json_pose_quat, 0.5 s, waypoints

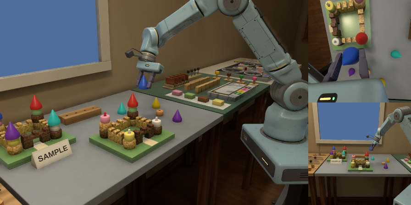R 625 -77 183, 29 41 -87, 81 -59 -1, 41. Camera 609 892 439, -4 -94 -33, -100 4 1
{"arm": {"position": [0.625, -0.077, 0.183], "rotation": [0.121, -0.862, -0.437, -0.229], "gripper": 0.041}}

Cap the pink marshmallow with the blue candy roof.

{"arm": {"position": [0.730, 0.014, 0.157], "rotation": [0.096, -0.893, -0.366, -0.242], "gripper": 0.037}}
